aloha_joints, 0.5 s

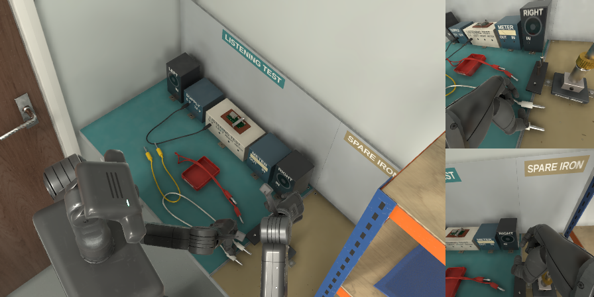R joints 41 19 -48 103 27 -65 76, 513 36 1000, 6 64 -77, 100 -9 0, 10, tips 18 29 107, 18 65 108, 6 43 74, -10 40 66, -22 39 60. L joints 5 7 -44 108 -26 -88 102, 390 41 821, 27 -34 -90, -63 -77 10, 15, tips 17 -26 106, 17 -68 108, 6 -43 74, -10 -40 66, -21 -39 60. Torso joints 377. Base. Camera -63 -465 2311, 34 46 -82, 85 -53 5
[0.092, 0.119, -0.772, 1.880, -0.447, -1.529, 1.785, 0.16, 0.017, -0.026, 0.106, 0.017, -0.068, 0.108, 0.006, -0.043, 0.074, -0.010, -0.040, 0.066, -0.021, -0.039, 0.060, 0.719, 0.333, -0.839, 1.796, 0.479, -1.136, 1.320, 0.11, 0.018, 0.029, 0.107, 0.018, 0.065, 0.108, 0.006, 0.043, 0.074, -0.010, 0.040, 0.066, -0.022, 0.039, 0.060, 0.377, 0.000, 0.000, 0.000]

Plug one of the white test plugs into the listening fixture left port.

[0.172, 0.119, -0.837, 1.750, -0.427, -1.514, 1.860, 0.15, 0.017, -0.025, 0.106, 0.017, -0.068, 0.108, 0.006, -0.043, 0.075, -0.010, -0.040, 0.066, -0.021, -0.039, 0.060, 0.719, 0.333, -0.839, 1.796, 0.480, -1.136, 1.320, 0.11, 0.018, 0.028, 0.106, 0.018, 0.065, 0.108, 0.006, 0.043, 0.075, -0.010, 0.041, 0.066, -0.021, 0.039, 0.060, 0.377, 0.000, 0.000, 0.000]
